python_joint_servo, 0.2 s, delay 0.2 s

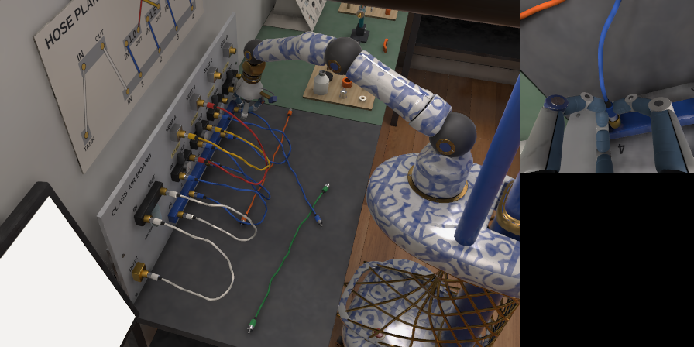R joints 2 64 -10 54 15 54 -70, 718 -59 862, 16 4 -99, 54 83 12, 7, tips 0 -10 130, 9 11 131, -9 -3 129. Torso joints 552. Base. Camera -54 1099 2029, 36 -59 -72, -86 -52 -1
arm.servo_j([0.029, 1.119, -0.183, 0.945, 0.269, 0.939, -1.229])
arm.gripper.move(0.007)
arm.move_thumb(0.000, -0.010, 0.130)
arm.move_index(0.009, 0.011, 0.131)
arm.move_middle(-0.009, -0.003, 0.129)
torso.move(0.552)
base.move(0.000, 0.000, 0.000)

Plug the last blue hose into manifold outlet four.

arm.servo_j([0.022, 1.131, -0.191, 0.920, 0.260, 0.963, -1.219])
arm.gripper.move(0.000)
arm.move_thumb(0.000, 0.002, 0.121)
arm.move_index(-0.008, -0.006, 0.114)
arm.move_middle(0.009, -0.006, 0.114)
